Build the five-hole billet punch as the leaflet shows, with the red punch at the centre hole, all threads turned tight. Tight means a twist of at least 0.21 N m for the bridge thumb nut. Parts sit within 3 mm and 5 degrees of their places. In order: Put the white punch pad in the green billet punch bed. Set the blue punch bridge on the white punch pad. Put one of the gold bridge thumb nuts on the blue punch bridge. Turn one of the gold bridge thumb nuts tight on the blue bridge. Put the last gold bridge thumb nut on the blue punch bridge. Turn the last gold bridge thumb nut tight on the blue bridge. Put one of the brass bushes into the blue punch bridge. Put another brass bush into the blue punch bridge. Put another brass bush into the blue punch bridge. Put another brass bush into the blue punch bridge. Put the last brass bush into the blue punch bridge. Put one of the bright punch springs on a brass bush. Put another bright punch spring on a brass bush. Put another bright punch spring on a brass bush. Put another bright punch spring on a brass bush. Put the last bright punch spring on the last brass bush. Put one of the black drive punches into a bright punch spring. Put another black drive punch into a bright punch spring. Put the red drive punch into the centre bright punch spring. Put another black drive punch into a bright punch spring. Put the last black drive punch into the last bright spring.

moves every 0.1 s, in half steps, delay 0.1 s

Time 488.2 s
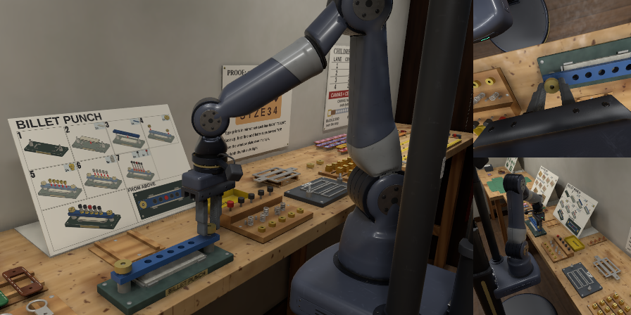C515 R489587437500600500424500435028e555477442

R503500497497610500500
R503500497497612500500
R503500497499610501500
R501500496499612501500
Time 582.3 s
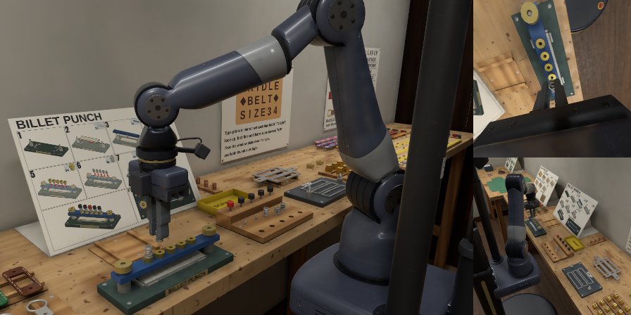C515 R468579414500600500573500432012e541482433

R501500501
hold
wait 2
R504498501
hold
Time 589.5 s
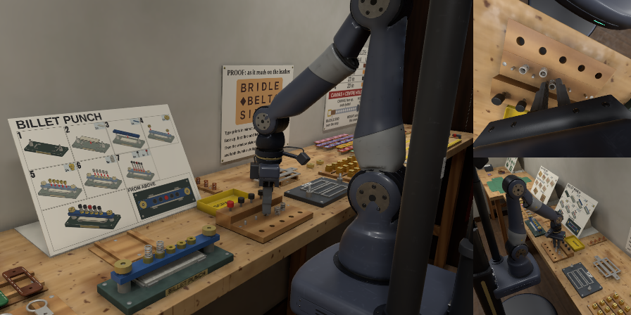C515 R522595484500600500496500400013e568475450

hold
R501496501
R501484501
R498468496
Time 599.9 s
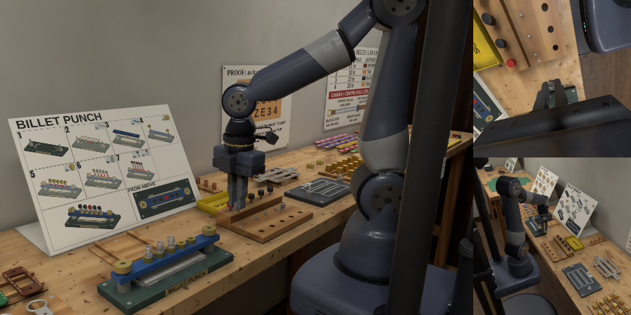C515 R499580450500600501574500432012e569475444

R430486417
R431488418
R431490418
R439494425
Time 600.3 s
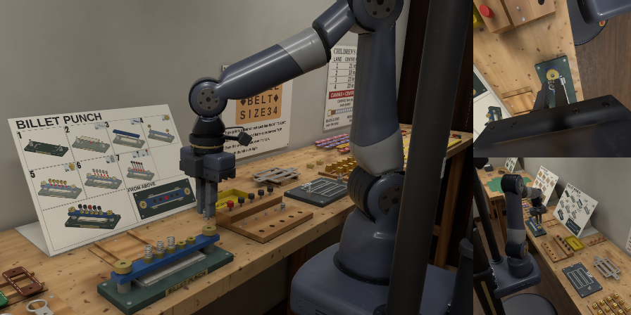C515 R484577432500600501574500432012e556477441

R454504444
R472512466
R488510486
hold
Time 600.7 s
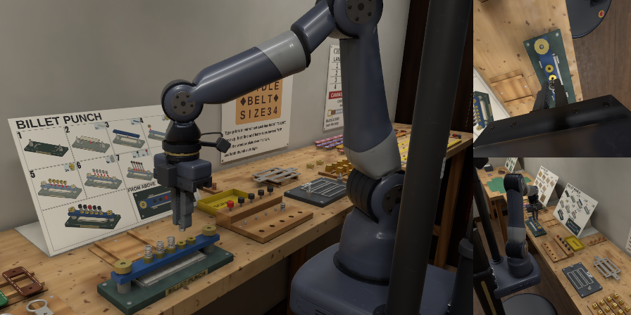C515 R477579423500600500574500432012e549479438

hold
R501498501
hold
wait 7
R504512501
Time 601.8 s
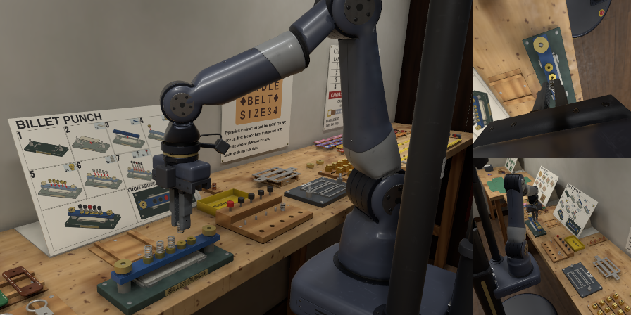C515 R476579423500600500574500432012e549479438

R506526503
R504526501
R503518503
R501510501
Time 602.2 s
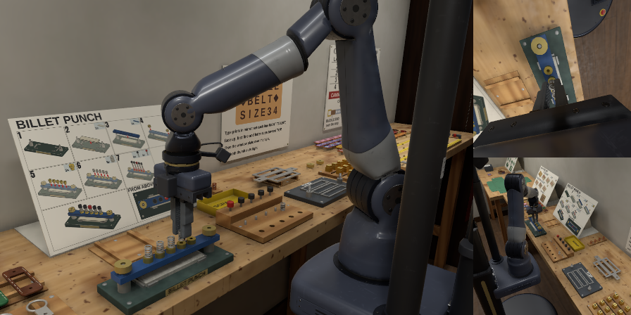C515 R477584423500600500574500432012e547480437

hold
hold
hold
R504498501500500500511
hold
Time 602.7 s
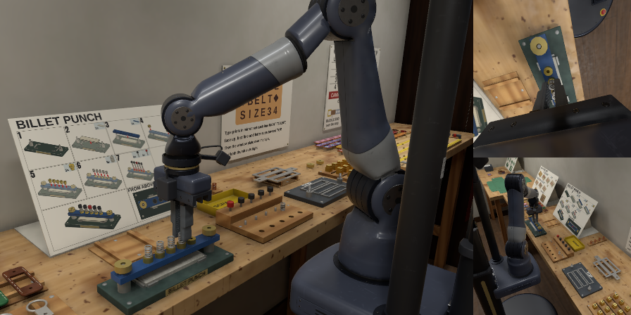C515 R477584423500600500574500432012e546480437

R501498501
hold
R501492501
R501480501
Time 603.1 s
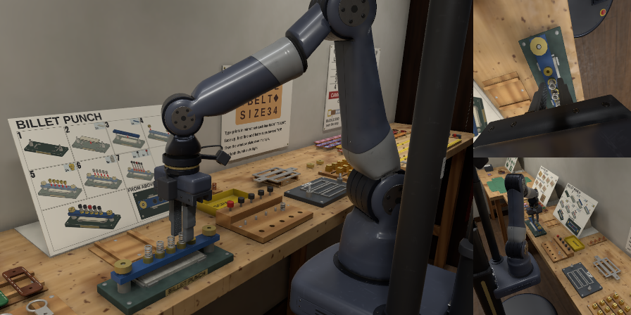C515 R477584423500600500574500432023e547480437

R512468514
R530464535
R546472559
R560492574
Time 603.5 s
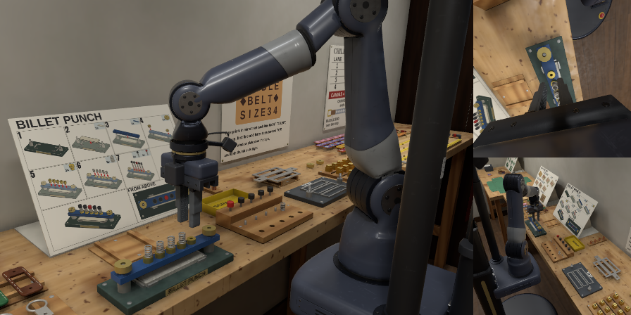C515 R483577430500600500573500432023e555477440

R566508582
R569512585
R566510582
R567512583
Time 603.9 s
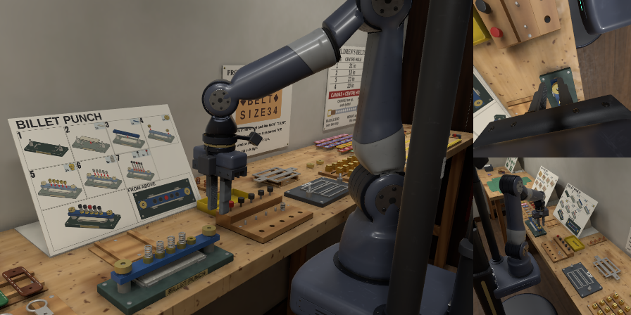C515 R497579448500600499573500432023e567475444

R567512583
R569512585
R567512583
R568512586501498499500
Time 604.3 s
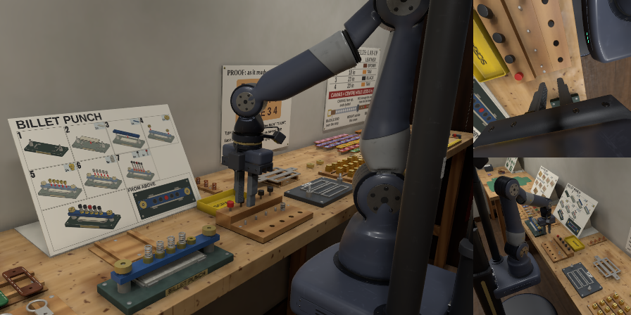C515 R512582465500600499573500432023e576474444

R566510585
R566512585501500499500
R566514582
R563514579
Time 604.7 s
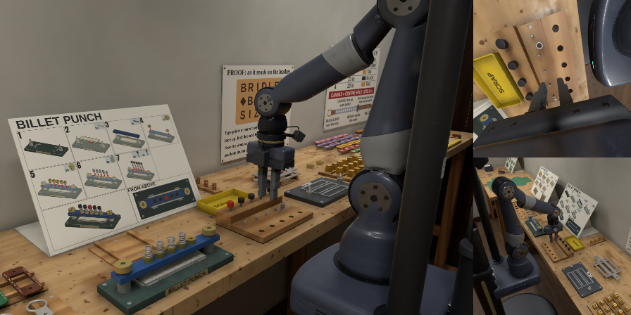C515 R526585483500600499574499433023e578474443

R551518563
R533522544
R518518525
R508510510
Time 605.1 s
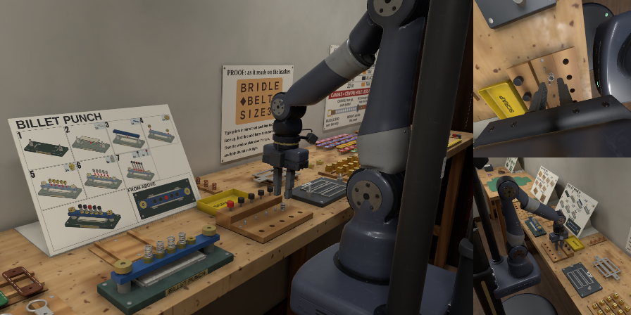C515 R534589493500600499574499433023e575474446

R503502503
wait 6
R500500500
hold
hold
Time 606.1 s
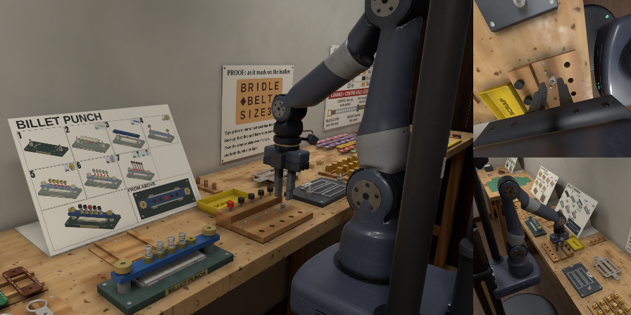C515 R534590493500600499574499433023e575474446

R500500500
hold
hold
R500500500
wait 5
R500512500
R501522499501500501500
R501524499
R501522499
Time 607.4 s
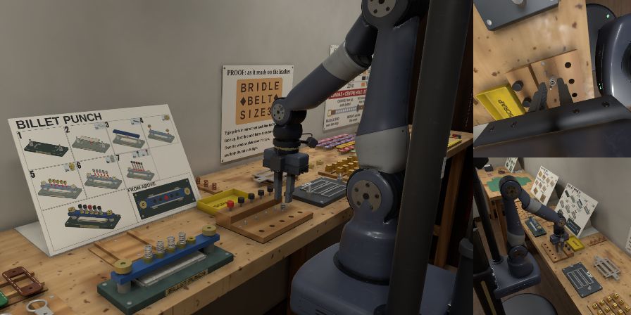C515 R534593493500600500574500433023e573474448

R500514500
R500506500
hold
hold
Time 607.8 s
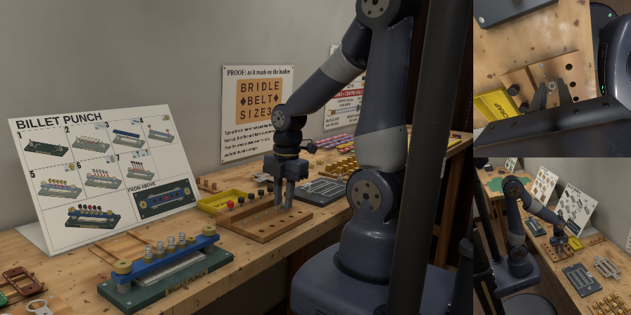C515 R534595493500600500574500433023e571475450

R501500501500500500477
hold
hold
hold
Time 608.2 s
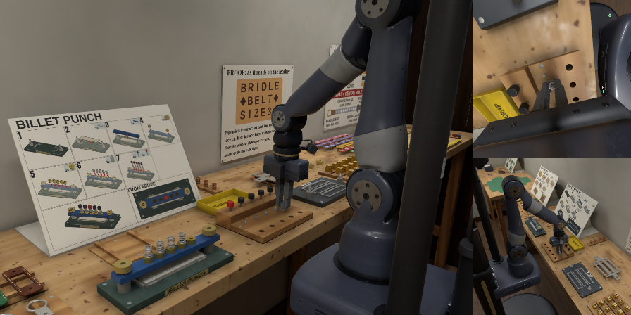C515 R534595493500600500574500433012e571475450

R500496500
R500484500
R497470497
R484458479
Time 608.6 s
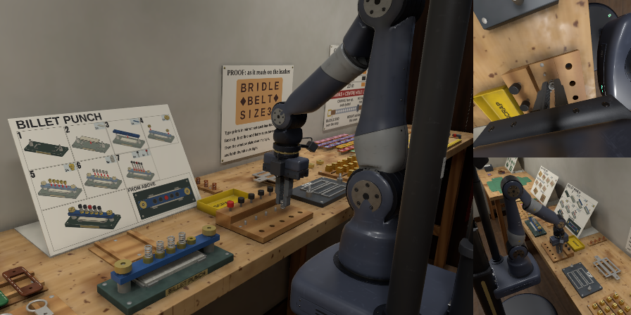C515 R534592493500600500574500433012e573474448

R469454460
R454464441
R443478429
R439486422
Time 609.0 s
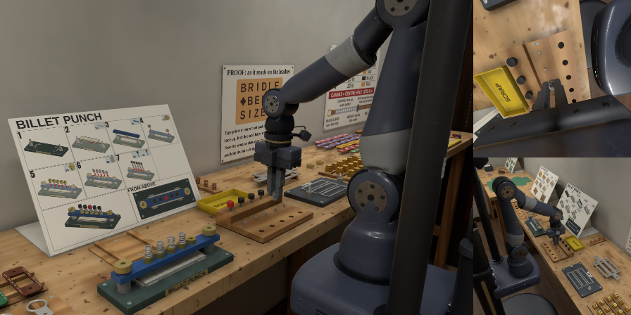C515 R524584481500600501574500433012e579474443

R439488422
R439488422
R439488422
R439488422
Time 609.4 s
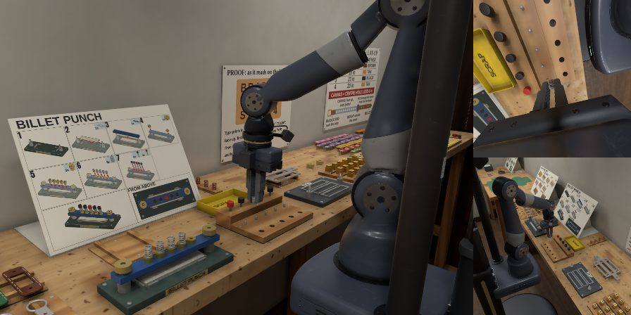C515 R510582464500600501574501433012e576474444

R437488424
R437490424
R439490422
R439488422
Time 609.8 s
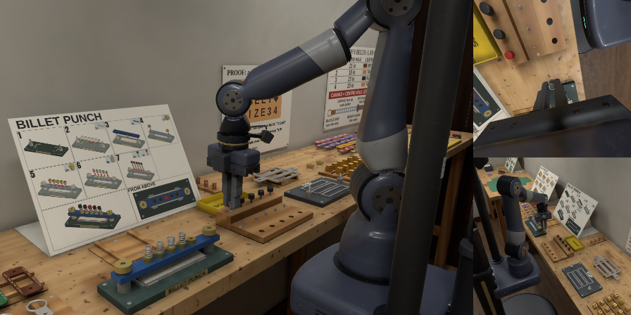C515 R497579447500600501574501433012e567475444

R439488425
R442492428
R448496436
R462506452
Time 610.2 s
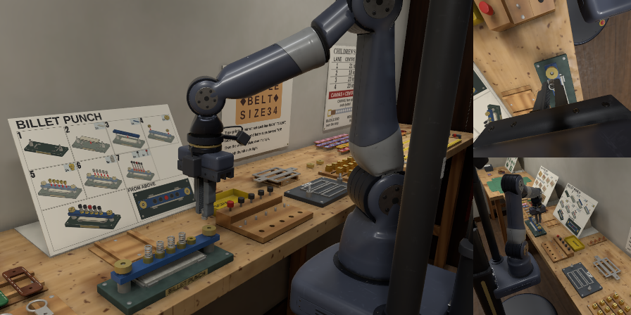C515 R484577432500600501574500433012e556477441

R477512471
R490510488
hold
hold
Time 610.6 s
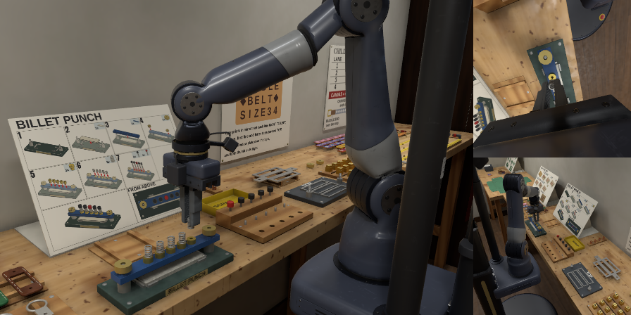C515 R481579428500600500574500433012e552478439

hold
hold
hold
R503498503
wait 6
R504512501
R504526501
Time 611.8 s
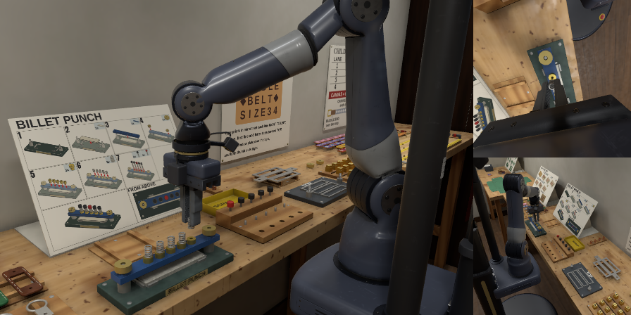C515 R481579428500600500574500433012e552478439

R501526501
R501518501
R501508501
hold
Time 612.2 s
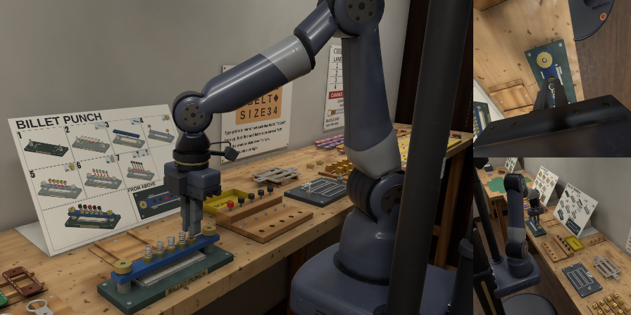C515 R481584428500600500574500433012e550478439

hold
R501500501500500500511
hold
hold
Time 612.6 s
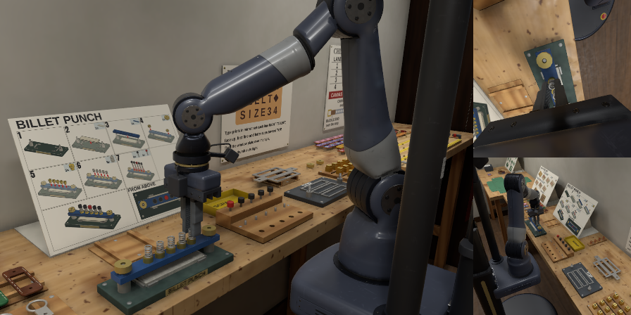C515 R481585428500600501574500433021e550479439

hold
R501496501
R501484501
R504472504
R512464525
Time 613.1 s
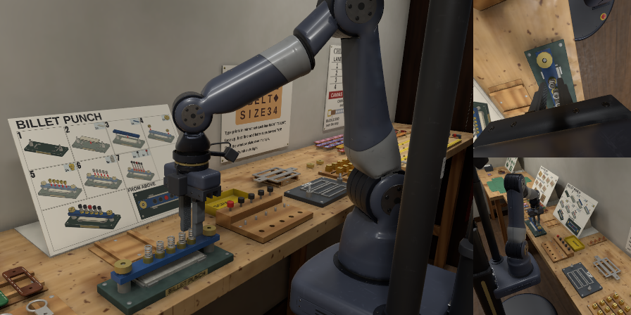C515 R481582428500600501574500433023e552478439

R524464551500500500504
R533480574
R538498586
R541506592
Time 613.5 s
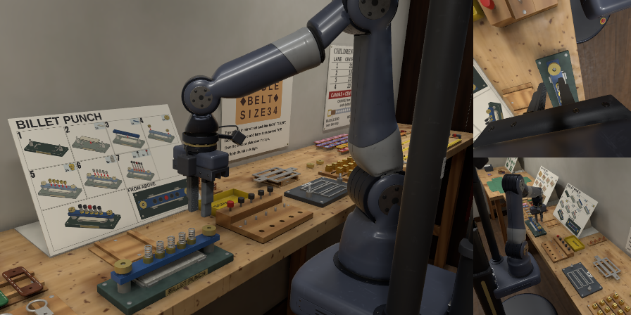C515 R486577440500600500574500433027e560476443

R541506592
R542506593500502500500
R541506592
R541506592
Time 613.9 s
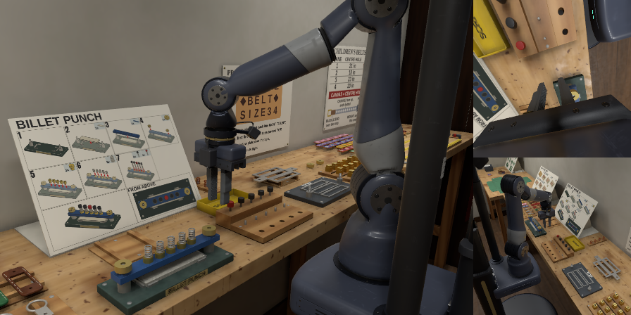C515 R495578460500600499573500432027e566475446

R541508592
R538510589
R535514581
R525518558
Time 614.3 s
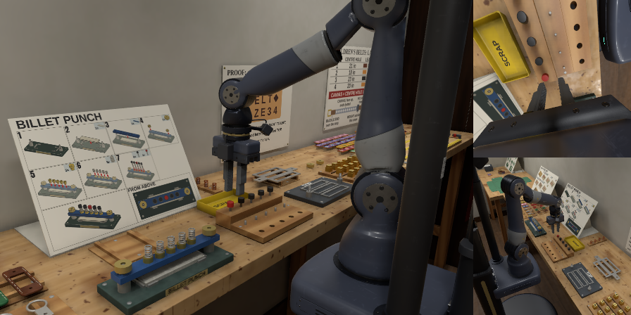C515 R504580479500600499573500432027e566475449

R516520536
R506512517
R503504506501500499500
hold
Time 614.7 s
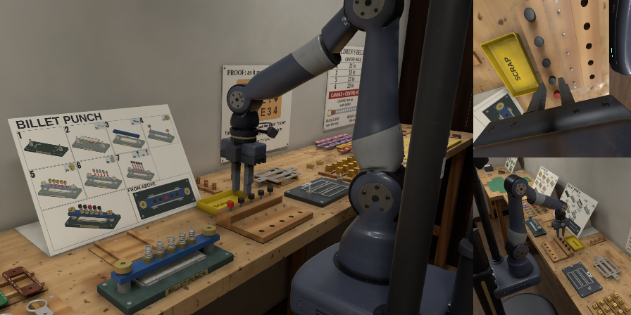C515 R506584485500600499573500432027e565475451

hold
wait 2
R501498499
R500500497
hold
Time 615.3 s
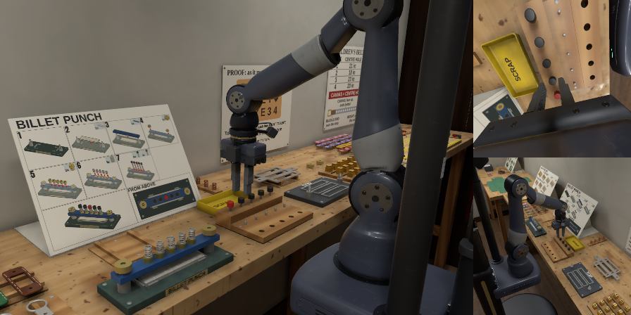C515 R506584485500600500573500432027e565475451

hold
hold
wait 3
R501508501
R501518501501498501500
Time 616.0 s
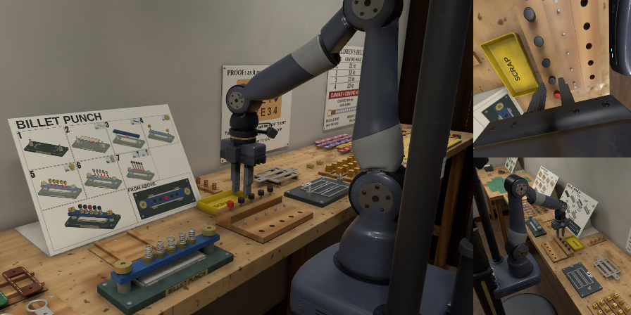C515 R506584485501600500573499432027e564475451

R501526501
R503526500
R503516500
R500506500
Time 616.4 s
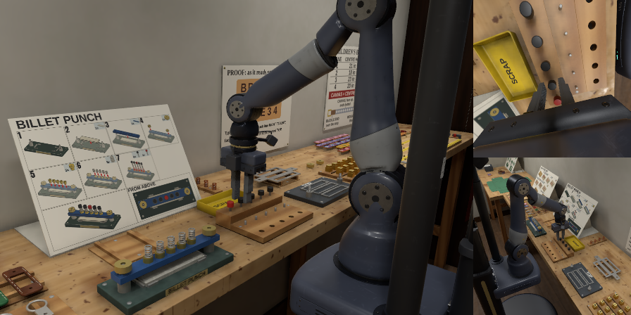C515 R507589485500600500574500433027e562476452

hold
hold
R501498501500500500473
hold
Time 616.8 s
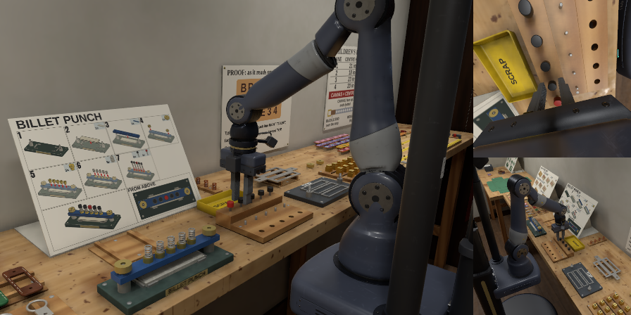C515 R506590485500600500574500433024e561476453

hold
hold
R501498499
R501486499
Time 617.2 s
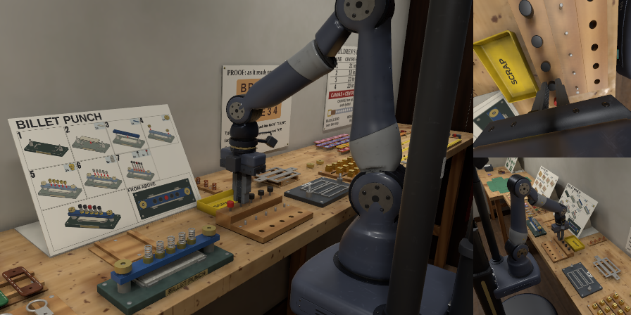C515 R506589485500600500574500433015e562476452

R501468501
R501444501
R498430496
R486432471
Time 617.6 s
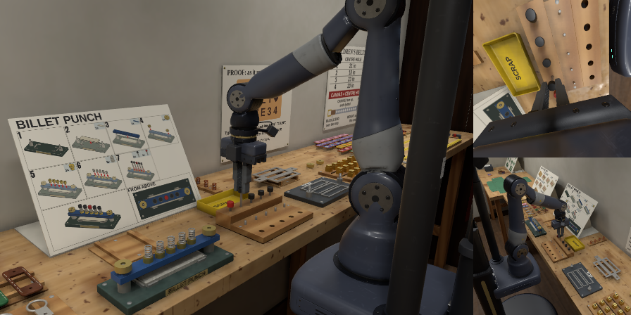C515 R506579485500600501574501433015e568475449

R469446445
R459468427
R454484417497500500500
R452490413
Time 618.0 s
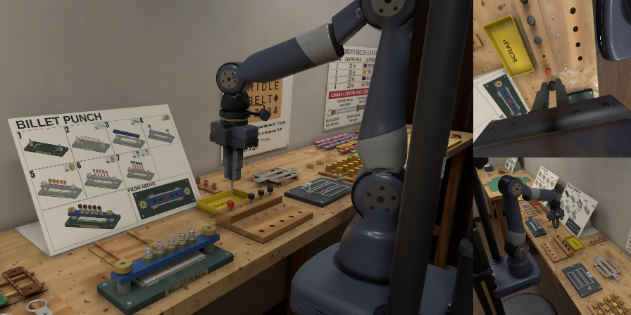C515 R498570470500600501574500433015e569475446

R452492413
R452492413
R454492411
R452492410
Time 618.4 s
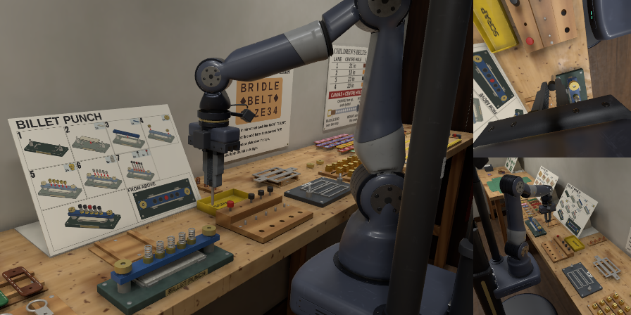C515 R487568451500600501574500433015e563475444

R452492413
R451492412
R454494414
R454492414
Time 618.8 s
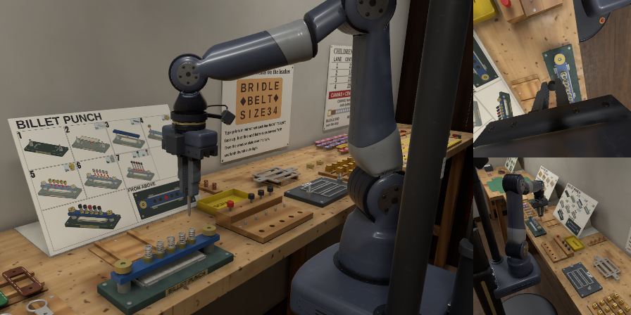C515 R476567432500600501574500432015e554477441

R452492416
R455494418
R460498425
R471506446
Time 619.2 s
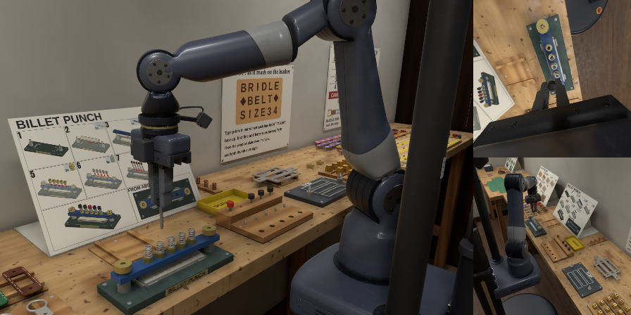C515 R466566414500600501574500433015e544481434

R482514467
R492510485
hold
hold
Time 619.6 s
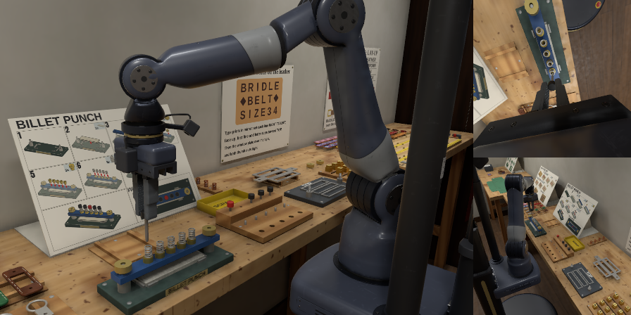C515 R463568409500600500574500433015e540483432

hold
hold
hold
R503498503
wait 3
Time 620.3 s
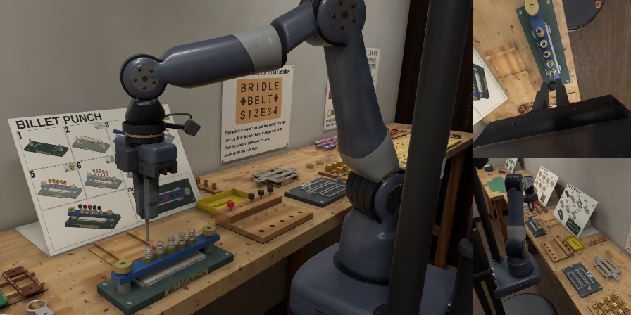C515 R464568409500600500574500433015e540483432

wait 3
R501506501
R501514501
R501520501
R503524500
R503526500
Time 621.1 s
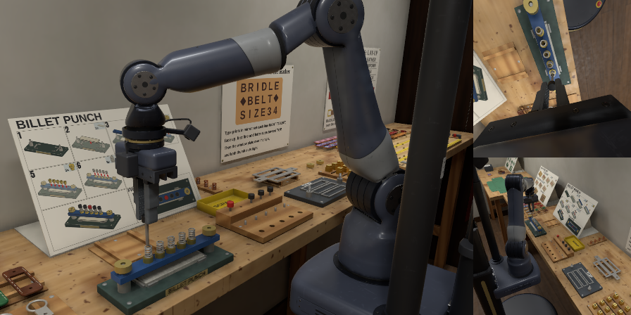C515 R464571410500600500574500433015e539483432

R501526501
R501528501
R501528501
R501528501
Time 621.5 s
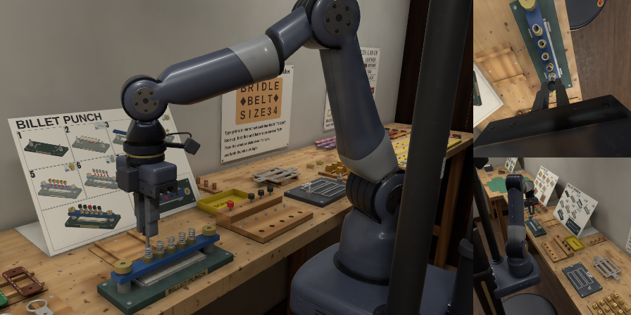C515 R464577409500600500574500433015e537484431

R501524501
R501514501
hold
hold
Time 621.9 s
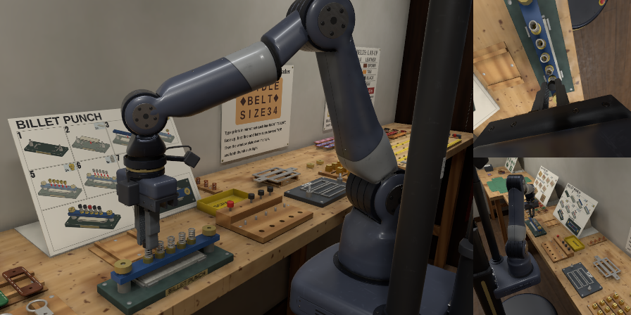C515 R464582409500600500574500433015e536485431

R503500500500500500512
hold
R501500501
hold
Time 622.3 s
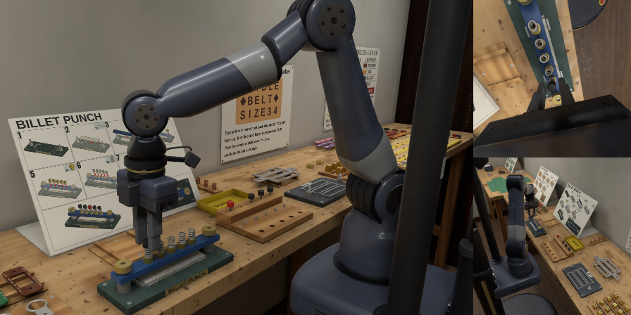C515 R464582409500600500574500433027e536485431

R501492501
R501478501
R509466514
R521460536
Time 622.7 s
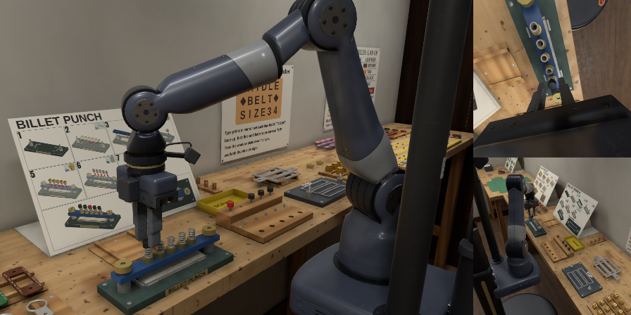C515 R464578410500600500574500433027e538484432

R535470559
R546488577
R550502584
R553506587
